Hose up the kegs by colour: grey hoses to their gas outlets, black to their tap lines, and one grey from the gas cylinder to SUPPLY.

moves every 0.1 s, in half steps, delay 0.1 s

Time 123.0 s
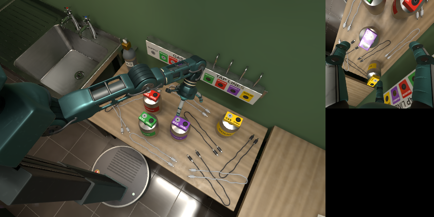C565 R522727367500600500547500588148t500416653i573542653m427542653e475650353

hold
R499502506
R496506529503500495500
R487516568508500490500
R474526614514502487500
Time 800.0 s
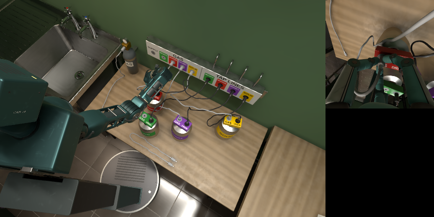C565 R471762406478598496568512427011t500490649i515509650m487507649e452712346

R500502500t500499500i501500500m499500500
Rt500499499i501500499m500500499
R500500500t500498500i501501500m499501499
R502488500t500489501i507504500m494504500
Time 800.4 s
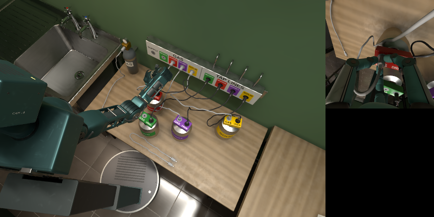C565 R471762406478598496568512427017t500487649i517510651m485509650e452712347

R504476499t500488503i507504502m491505502
R504466499m493504502
R504462499t500495502i501501502m497502502
R504452501
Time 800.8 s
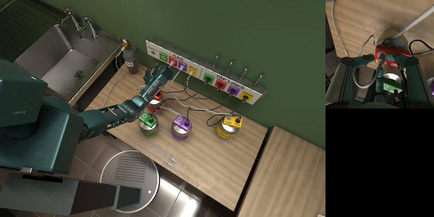C565 R472758406478598496568512427035t500476652i524514652m477513651e453711347

R506442501i499500500
R504430501t500499500
R502426500
R500434500
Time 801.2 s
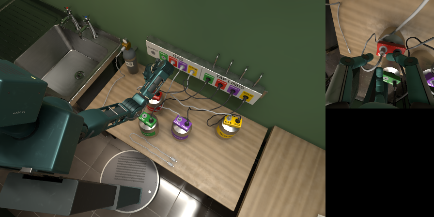C565 R473746407478598496568512427037t500473652i523513653m477514652e455709349

R500448500
R500472500
hold
hold
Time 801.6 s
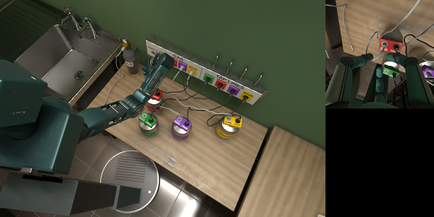C565 R473735407478598496568512427037t500473652i523513653m477513652e456706351

hold
R517498492506508491500t500505500i496497500m504497500
R531496483514516481500
R538494476518520476500t500505500i496498500m504498500
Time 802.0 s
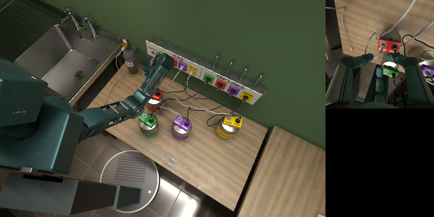C565 R475735406482598499565511425033t500476652i521512653m479512653e456707350

R532494477514518479500t500510496i487492494m513492494
R520496488509512486500t500501500i499499500m501499500
R507500496
hold
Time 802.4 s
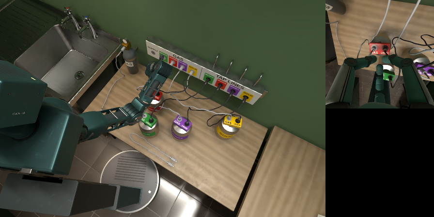C565 R481734403495599510559511420018t500481651i515508651m485508651e454712343

hold
hold
hold
B496500500
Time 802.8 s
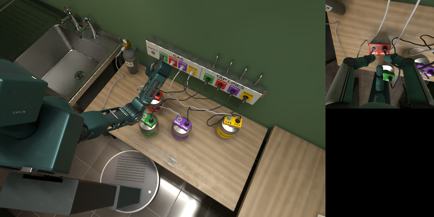C565 R481734403495599509559511420025t500479652i518510652m482510652e454713343

B485500500
B469500500
B454500500
B444500500
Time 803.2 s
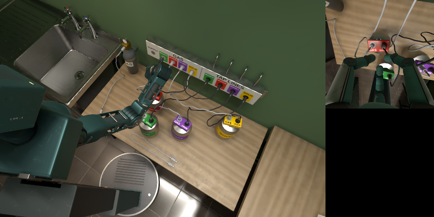C565 R480735397495600509559510420025t500479652i518510652m482510652e454713338

B441500500
R499496494 B445500499
B454500499
B469500500
